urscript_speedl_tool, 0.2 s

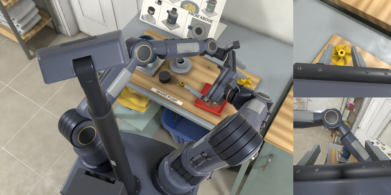R 102 882 681, -74 7 67, 59 -42 69, 110. L 325 1158 887, 74 66 -9, -11 -1 -99, 44. Camera 1244, -7 83 56, 100 8 0

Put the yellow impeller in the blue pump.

speedl(in_tool([0.000, 0.000, 0.000, 0.00, 0.00, 0.00]), a=5) # right
rq_move(0) # right
speedl(in_tool([0.003, 0.002, 0.005, 0.00, 0.00, 0.00]), a=5) # left
rq_move(153) # left
